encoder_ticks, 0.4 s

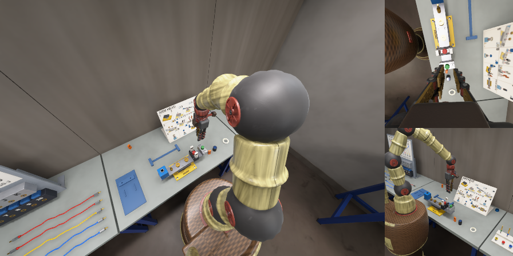R joints 22 -10 29 114 1 46 -107, 408 -150 1152, 1 0 -100, 100 -10 1, 25. Torso joints 337. Base. Camera 37 150 1822, 52 -35 -78, -55 -84 0
2301,1934,2383,3347,2056,2571,830,25,337,0,0,2048

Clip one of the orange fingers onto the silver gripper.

2436,1987,2408,3319,2053,2526,833,25,337,0,0,2048
